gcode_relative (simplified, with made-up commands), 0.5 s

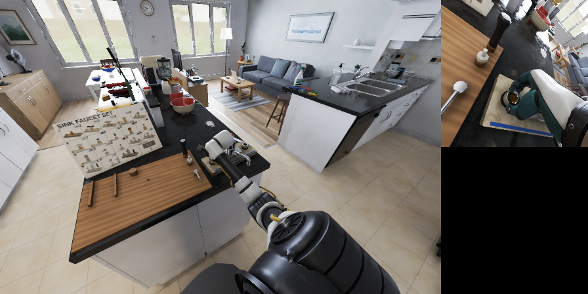R 531 -433 56, 0 0 -100, 95 -32 0, 29, tips 14 21 124, 24 65 126, 6 65 125, -10 41 58, -21 41 52. Base. Head -42 38. Camera 58 -63 624, 58 -52 -63, -67 -74 0

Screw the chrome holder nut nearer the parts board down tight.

G91 G1 X-1.3 Y-1.2 Z-0.1 A-0.1 B-0.4 C-55.5 S14.4
M100 (ring) -0.5 1.3 -1.3
M100 (little) -0.5 1.2 -1.5
